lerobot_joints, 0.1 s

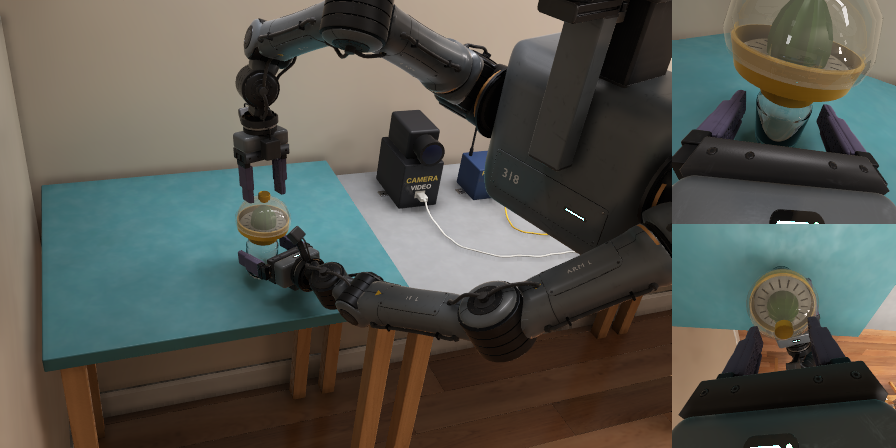R joints 122 -8 114 121 69 21 73, 346 -439 195, 0 18 -98, -100 2 0, 60. L joints 52 -21 -111 54 13 3 -116, 345 -432 57, 10 -98 -19, -99 -10 1, 94. Torso joints 525. Base. Camera 981 551 911, -53 -64 -55, -80 59 9
{"right_j1.pos": 121.7, "right_j2.pos": -8.0, "right_j3.pos": 113.5, "right_j4.pos": 120.6, "right_j5.pos": 68.6, "right_j6.pos": 21.3, "right_j7.pos": 73.2, "right_grip.pos": 64, "left_j1.pos": 52.0, "left_j2.pos": -20.7, "left_j3.pos": -111.0, "left_j4.pos": 54.4, "left_j5.pos": 12.7, "left_j6.pos": 2.9, "left_j7.pos": -115.8, "left_grip.pos": 100, "t1.pos": 524.9, "forward.pos": 0.0, "left.pos": 0.0, "turn_left.pos": 0.0}

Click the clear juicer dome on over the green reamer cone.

{"right_j1.pos": 126.5, "right_j2.pos": -8.4, "right_j3.pos": 112.4, "right_j4.pos": 120.9, "right_j5.pos": 68.0, "right_j6.pos": 26.3, "right_j7.pos": 73.3, "right_grip.pos": 64, "left_j1.pos": 54.2, "left_j2.pos": -14.3, "left_j3.pos": -111.3, "left_j4.pos": 64.7, "left_j5.pos": 13.7, "left_j6.pos": -0.7, "left_j7.pos": -116.4, "left_grip.pos": 100, "t1.pos": 525.0, "forward.pos": 0.0, "left.pos": 0.0, "turn_left.pos": 0.0}
